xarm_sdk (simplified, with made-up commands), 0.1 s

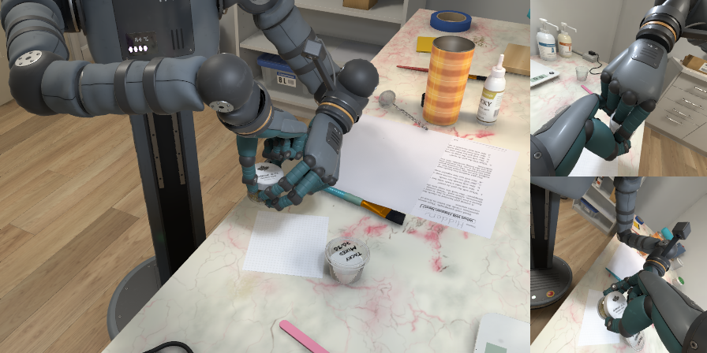R 399 107 131, 0 0 -100, -69 73 0, 31, tips 17 16 125, 14 78 125, 6 45 63, -10 42 56, -22 42 51. L 399 110 108, -8 -80 -60, -99 10 0, 42, tips 15 -18 124, 25 -75 126, 7 -75 125, -10 -42 56, -22 -41 51. Camera 1021 -64 594, -78 21 -59, 28 96 -2
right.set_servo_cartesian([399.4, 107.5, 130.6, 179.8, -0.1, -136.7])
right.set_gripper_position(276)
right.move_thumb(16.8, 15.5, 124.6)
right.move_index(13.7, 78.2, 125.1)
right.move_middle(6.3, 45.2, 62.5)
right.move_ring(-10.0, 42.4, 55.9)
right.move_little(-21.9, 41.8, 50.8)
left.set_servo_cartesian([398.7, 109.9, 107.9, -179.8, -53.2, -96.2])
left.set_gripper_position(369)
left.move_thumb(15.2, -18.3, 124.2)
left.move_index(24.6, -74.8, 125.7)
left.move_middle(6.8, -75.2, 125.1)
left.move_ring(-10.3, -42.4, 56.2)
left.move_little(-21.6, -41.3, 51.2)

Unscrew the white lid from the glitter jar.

right.set_servo_cartesian([399.3, 107.4, 130.2, 180.0, 0.0, -142.6])
right.set_gripper_position(288)
right.move_thumb(16.7, 14.3, 124.6)
right.move_index(14.3, 80.3, 125.1)
right.move_middle(6.4, 45.2, 62.4)
right.move_ring(-10.5, 42.0, 56.5)
right.move_little(-21.5, 41.8, 50.8)
left.set_servo_cartesian([398.6, 109.8, 108.1, -180.0, -53.1, -96.2])
left.set_gripper_position(234)
left.move_thumb(17.0, -44.2, 117.4)
left.move_index(23.2, -62.6, 123.5)
left.move_middle(5.7, -63.1, 122.1)
left.move_ring(-10.5, -42.6, 56.0)
left.move_little(-21.2, -41.3, 51.2)
